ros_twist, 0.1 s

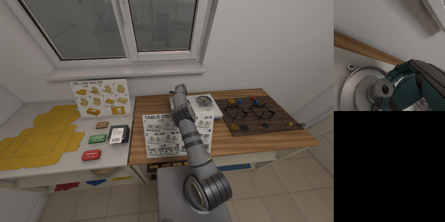R 692 -51 110, 0 0 -100, 81 -59 0, 36, tips 14 15 104, 19 64 105, 5 64 106. Base. Head -6 49. Camera 18 151 754, 66 -7 -75, -10 -100 0

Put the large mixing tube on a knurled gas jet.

twist: {linear: {x: 0.001, y: 0.003, z: -0.019}, angular: {x: 0.00, y: 0.00, z: 0.00}}
gripper: {position: 0.022}
thumb: {thumb_x: 0.000, thumb_y: 0.000, thumb_z: 0.000}
index: {index_x: 0.000, index_y: 0.000, index_z: 0.000}
middle: {middle_x: 0.000, middle_y: 0.000, middle_z: 0.000}
cmd_vel: {linear: {x: 0.000, y: 0.000}, angular: {z: 0.00}}
head: {pan: 0.00, tilt: 0.00}
